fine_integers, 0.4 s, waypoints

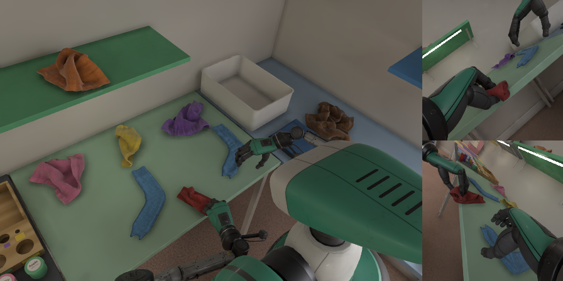R 450 -243 74, 16 28 -95, 50 80 32, 71, tips 15 4 124, 21 89 125, 4 89 125, -13 90 122, -27 91 108. L 401 -36 25, 61 -23 -76, -72 25 -65, 6, tips 16 -32 125, 22 -54 127, 4 -54 127, -12 -48 122, -27 -49 109. Base. Camera 12 437 1015, 48 -50 -72, -65 -76 9
45038,-24317,7430,8351,29082,4791,7072,1529,361,12407,2103,8926,12509,397,8940,12496,-1283,9018,12172,-2712,9132,10845,40118,-3647,2502,-15257,21461,-7999,620,1594,-3246,12529,2212,-5381,12653,441,-5350,12652,-1217,-4758,12221,-2712,-4914,10875,0,0,0

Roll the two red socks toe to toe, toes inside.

45045,-24325,7427,8351,29086,4789,7027,1515,331,12410,2107,8944,12511,395,8959,12494,-1289,9036,12173,-2736,9154,10851,40056,-3662,3294,-16806,22947,-5178,0,1682,-5151,11925,2042,-4216,12258,473,-4615,12289,-1209,-4709,12201,-2703,-4911,10876,9,-6,0
